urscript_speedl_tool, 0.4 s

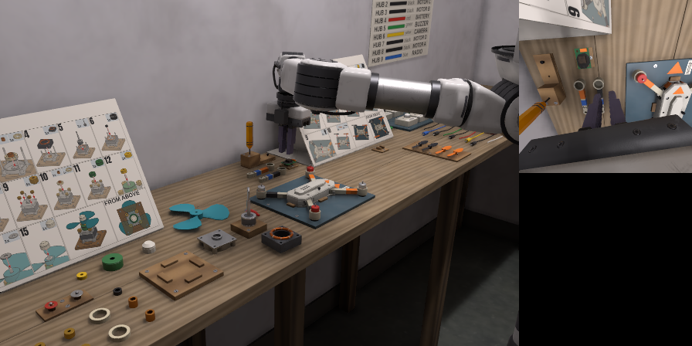R 70 425 1277, -5 100 -2, 81 3 -59, 14. Base. Camera 504, 0 36 93, 100 0 0

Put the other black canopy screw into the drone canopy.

speedl(in_tool([0.092, -0.166, 0.005, 0.20, 0.06, 1.36]), a=5)
rq_move(223)
set_base([0.000, 0.000, 0.000])
